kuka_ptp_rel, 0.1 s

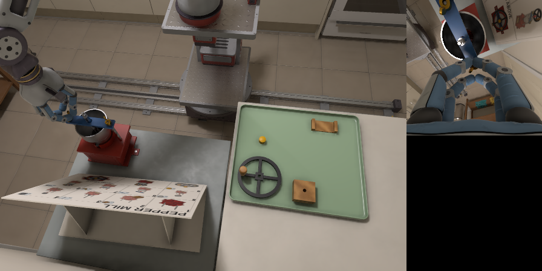R joints 26 35 89 1 56 -5, 789 -267 220, 1 1 -100, 93 -37 1, 0, tips 19 -10 146, 18 4 145, -18 8 146, -18 -5 144. Torso joints 491. Base. Camera 1119 217 832, -45 -14 -88, -17 98 -7

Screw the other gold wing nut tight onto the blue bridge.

PTP_REL {A1 -0.42, A2 -0.88, A3 -0.13, A4 0.02, A5 1.06, A6 -3.10}
